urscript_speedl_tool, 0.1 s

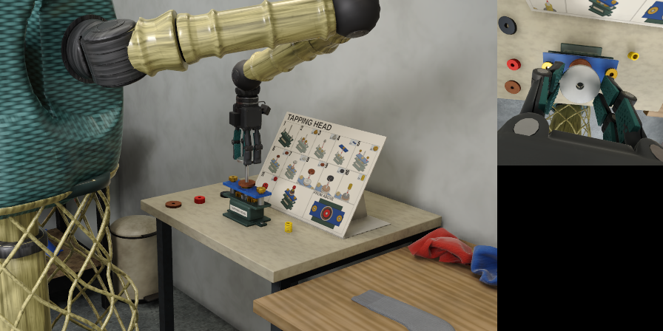R -1 517 1887, 0 100 0, 45 0 -89, 56. Base. Camera 708, 0 28 96, 100 -1 0

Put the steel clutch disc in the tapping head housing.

speedl(in_tool([0.001, 0.002, 0.016, 0.00, 0.00, 0.00]), a=5)
rq_move(150)
set_base([0.000, 0.000, 0.00])
